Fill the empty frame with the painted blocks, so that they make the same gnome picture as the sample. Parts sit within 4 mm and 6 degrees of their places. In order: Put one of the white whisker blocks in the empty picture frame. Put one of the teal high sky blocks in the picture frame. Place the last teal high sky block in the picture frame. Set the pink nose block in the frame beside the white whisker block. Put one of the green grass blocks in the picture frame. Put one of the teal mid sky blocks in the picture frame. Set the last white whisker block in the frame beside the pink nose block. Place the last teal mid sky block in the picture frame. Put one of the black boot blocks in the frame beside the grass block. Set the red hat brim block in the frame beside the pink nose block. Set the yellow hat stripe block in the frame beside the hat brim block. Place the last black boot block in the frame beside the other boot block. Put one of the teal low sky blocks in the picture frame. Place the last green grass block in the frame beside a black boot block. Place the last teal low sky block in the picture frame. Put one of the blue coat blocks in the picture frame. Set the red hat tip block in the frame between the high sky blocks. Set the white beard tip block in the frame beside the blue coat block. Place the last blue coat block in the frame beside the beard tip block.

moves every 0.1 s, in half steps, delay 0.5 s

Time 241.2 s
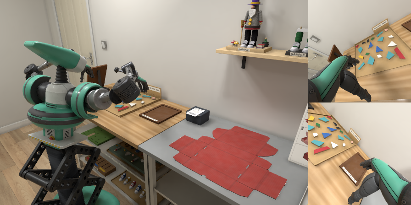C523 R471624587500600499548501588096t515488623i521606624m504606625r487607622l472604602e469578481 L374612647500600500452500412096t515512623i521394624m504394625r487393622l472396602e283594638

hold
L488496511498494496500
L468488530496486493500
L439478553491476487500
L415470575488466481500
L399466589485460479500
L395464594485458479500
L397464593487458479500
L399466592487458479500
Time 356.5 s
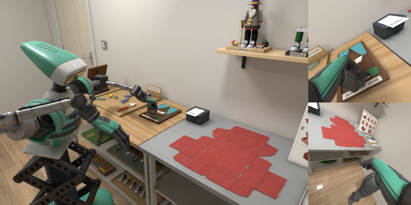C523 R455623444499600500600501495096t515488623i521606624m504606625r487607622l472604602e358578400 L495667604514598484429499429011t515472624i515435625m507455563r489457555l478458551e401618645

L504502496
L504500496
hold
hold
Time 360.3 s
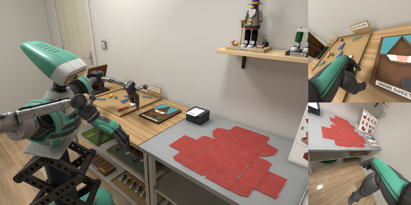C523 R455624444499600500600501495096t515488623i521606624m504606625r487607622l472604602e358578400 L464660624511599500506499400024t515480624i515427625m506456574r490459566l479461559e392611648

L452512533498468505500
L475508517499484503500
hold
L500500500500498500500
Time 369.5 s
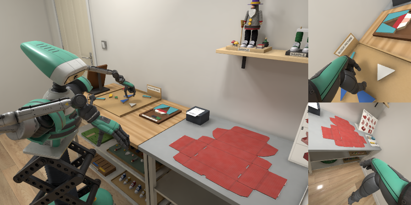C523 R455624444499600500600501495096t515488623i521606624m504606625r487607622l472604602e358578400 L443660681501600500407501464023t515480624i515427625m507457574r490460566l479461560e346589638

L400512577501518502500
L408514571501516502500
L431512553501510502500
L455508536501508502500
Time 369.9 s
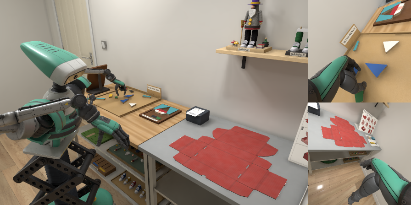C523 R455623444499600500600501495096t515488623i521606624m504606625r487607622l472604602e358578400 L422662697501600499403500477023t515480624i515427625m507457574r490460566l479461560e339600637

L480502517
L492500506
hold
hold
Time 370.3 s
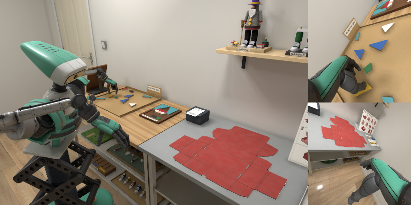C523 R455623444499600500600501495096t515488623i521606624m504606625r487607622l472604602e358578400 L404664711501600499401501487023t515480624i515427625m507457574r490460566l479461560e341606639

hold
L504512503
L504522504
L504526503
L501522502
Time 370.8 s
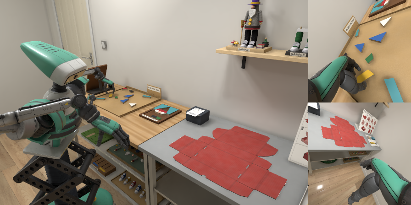C523 R455623444499600500600501495096t515488623i521606624m504606625r487607622l472604602e358578400 L398666716500600500400500491023t515480624i515427625m507457574r490460566l479461560e344608640

L500516500
L500508500
hold
L500500500
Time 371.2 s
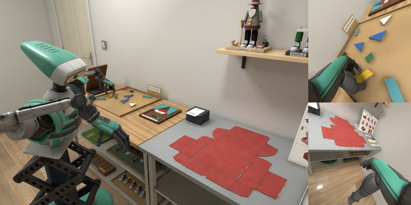C523 R455624444499600500600501495096t515488623i521606624m504606625r487607622l472604602e358578400 L399669716500600500400500491023t515480624i515427625m507457574r490460566l479461560e346609641

hold
hold
hold
L500502500
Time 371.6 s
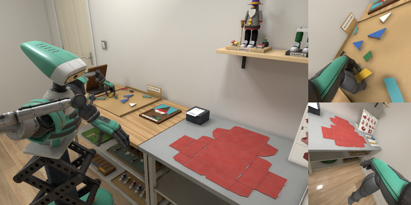C523 R455623444499600500600501495096t515488623i521606624m504606625r487607622l472604602e358578400 L399672716500600500400500491023t515480624i515427625m507457574r490460566l479461560e346610641

hold
L500504500
hold
L500504500
hold
L500504500
L500500500
Li500499500
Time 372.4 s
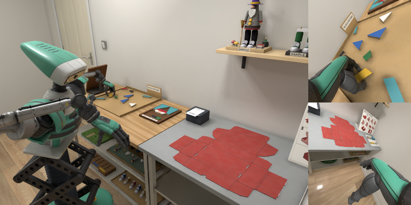C523 R455623444499600500600501495096t515488623i521606624m504606625r487607622l472604602e358578400 L399672716500600500400500491023t515480624i515427625m507457574r490460566l479461560e346611641

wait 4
L499496498
L499492498
L497494499500498500500
hold
hold
hold
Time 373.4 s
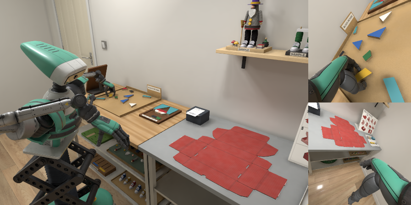C523 R455623444499600500600501495096t515488623i521606624m504606625r487607622l472604602e358578400 L399673716500600500400500491023t515480624i515427625m507457574r490460566l479461560e346611641

Lt500494500i500505500
Lt500489500i500511500
Lt500489500i500512500
Lt500497499i500503499r500500499
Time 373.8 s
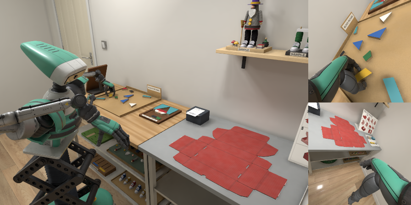C523 R455623444499600500600501495096t515488623i521606624m504606625r487607622l472604602e358578400 L399672716500600500401500490023t515480624i515426625m507457574r490460566l479461560e345610641

Lt500494498i501506498m500500498r500500498l500500498
Lt501489497i502510497m500500497r500500497l501500497
L500490500m500500497r500500497
L500472500m500500497r500500497l501499497
L518464486500498500500t501489497i501510497m500500497r500500497
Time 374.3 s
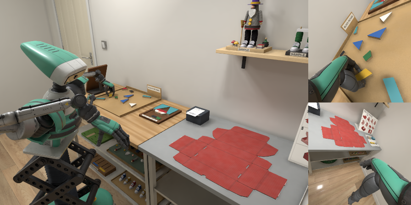C523 R455623444499600500600501495096t515488623i521606624m504606625r487607622l472604602e358578400 L399672716500600500401500490012t515472625i515434626m507457574r490460566l479461560e345610641

L548470467500492500500m500500497r500500497l500500498
L581480443502486499500m500500497r500500497l500500498
L602484428502482499500
L615486417500480500500m500500497r500499497l500499498
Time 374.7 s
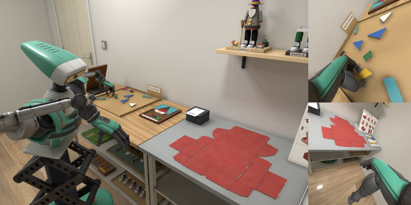C523 R455623444499600500600501495096t515488623i521606624m504606625r487607622l472604602e358578400 L399670716500600500401500490011t515471624i516434625m507457571r490460563l479461557e345610641

L618488415500480500500
L620490414499478498500
L618492415501478497500m500499498r499499499l500499499
L618494415499480498500
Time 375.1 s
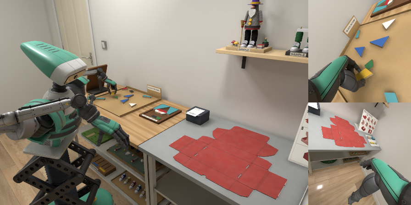C523 R455623444499600500600501495096t515488623i521606624m504606625r487607622l472604602e358578400 L410665708500600500401500483010t515471624i515434625m507456567r490460559l479460554e341604638

L618496415499480498500
L620498414499478498500m500499499r500499499
L619500413499478498500
L618500415499478498500
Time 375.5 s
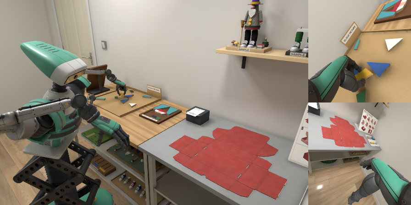C523 R455623444499600500600501495096t515488623i521606624m504606625r487607622l472604602e358578400 L433662691499600500405499469010t515471624i515434625m507456565r491459557l479459552e345593639

L619500417499478498500
L618500415501478497500
L618502415502480499500
L617504416500480500500
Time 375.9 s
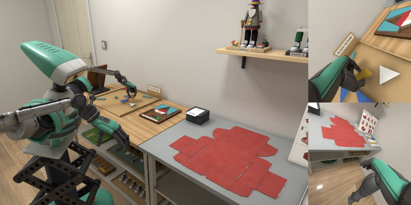C523 R455623444499600500600501495096t515488623i521606624m504606625r487607622l472604602e358578400 L457662674499600500410499456011t515471624i515434625m507455563r490458556l478459551e360587644

L618508415500480500500
L614510415500480500500
L609514418502482499500
L591512432502486499500e605554447
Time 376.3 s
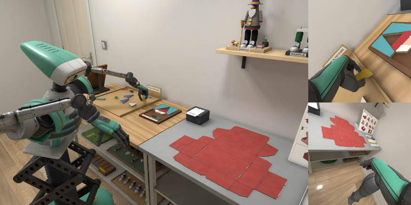C523 R455623444499600500600501495096t515488623i521606624m504606625r487607622l472604602e358578400 L478662659499600500416499445011t515471624i515434625m507455563r490458556l478459551e374595648

L564512450502492499500
L536506473502496499500
L512504489
hold
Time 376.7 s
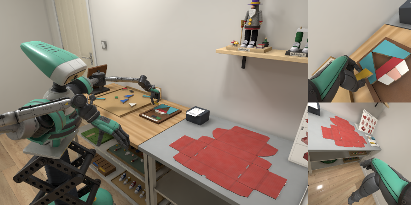C523 R455623444499600500600501495096t515488623i521606624m504606625r487607622l472604602e358578400 L501663642499600499425499434011t515471624i515434625m507455563r490458556l478459551e400616645

hold
hold
hold
L497504499497498499500
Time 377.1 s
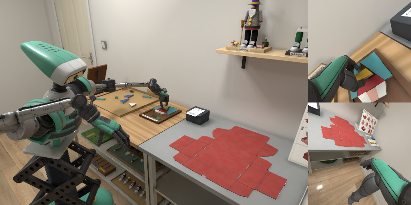C523 R455624444499600500600501495096t515488623i521606624m504606625r487607622l472604602e358578400 L516665632499600500430499429011t515471624i515434625m507455563r490458556l478459551e416625636

L496508497496498497500
L496508497
L497506499
L498506501
L500508500
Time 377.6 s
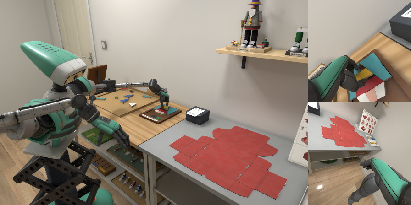C523 R455624444499600500600501495096t515488623i521606624m504606625r487607622l472604602e358578400 L516665632499600500430499429011t515471624i515434625m507455563r490458556l478459551e416625636

hold
L499502498
L499500498
hold
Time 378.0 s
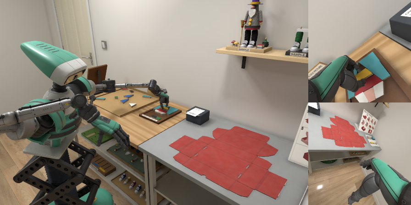C523 R455623444499600500600501495096t515488623i521606624m504606625r487607622l472604602e358578400 L515667631501600498430499428011t515471624i515434625m507455563r490458556l478459551e415625637

hold
Lt501495499i501505499
L500498500t501500500i500501500
Lt500501500i500499500
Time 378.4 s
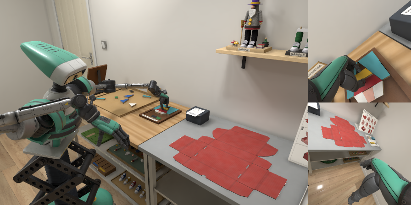C523 R455624444499600500600501495096t515488623i521606624m504606625r487607622l472604602e358578400 L515668631500600498430499428011t515471624i515434625m507455563r490458556l478459551e415625637

Lt500502500i500498500
Lt500502500i500498500
hold
Lt500502500m500501502r500501502l500501502
Lt500502500i500499500m500502506r500501504
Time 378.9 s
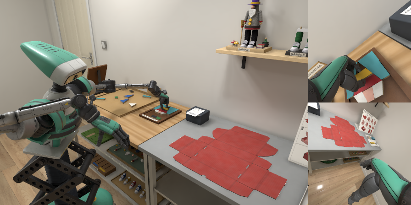C523 R455623444499600500600501495096t515488623i521606624m504606625r487607622l472604602e358578400 L515668631500600498430499428013t516472624i515433625m507455563r490458556l478459551e415625637

Lm500502507l501502505
Lt500502500m500501507r500501506l500501504
Lm500500506
Lm499499503r500501505l500500502
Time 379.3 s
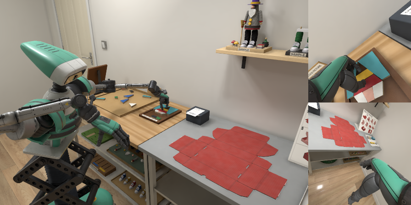C523 R455623444499600500600501495096t515488623i521606624m504606625r487607622l472604602e358578400 L515668631500600498430499428016t516474624i515431625m507455563r490458557l478459552e415625637

Lm499500502r500500502
L500496500t500503500i500497500m500500501r500500502l501500502
L500478500i500496500
L497460504t500503500
